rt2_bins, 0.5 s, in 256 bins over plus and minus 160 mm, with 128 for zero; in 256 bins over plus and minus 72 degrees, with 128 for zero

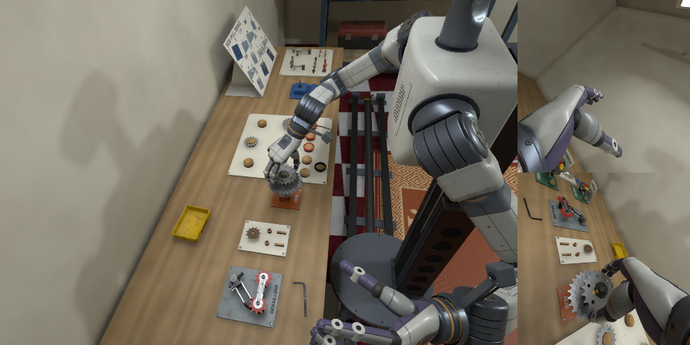R 421 41 122, 3 -1 -100, 69 72 2, 82, tips 15 -1 124, 24 96 125, 6 96 125, -10 42 58, -22 41 52. L 257 538 448, 95 -30 14, -24 -91 -35, 96, tips 15 12 123, 21 -106 124, 4 -106 125, -13 -107 122, -28 -104 102. Base. Camera 287 715 890, 21 -64 -74, -97 -21 -9

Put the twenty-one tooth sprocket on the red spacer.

0 127 127 127 128 128 128 76 128 128 128 128 128 128 128 128 128 128 128 128 128 128 128 128 128 128 128 128 128 0 128 128 128 128 128 128 128 128 128 128 128 128 128 128 128 128 128 128
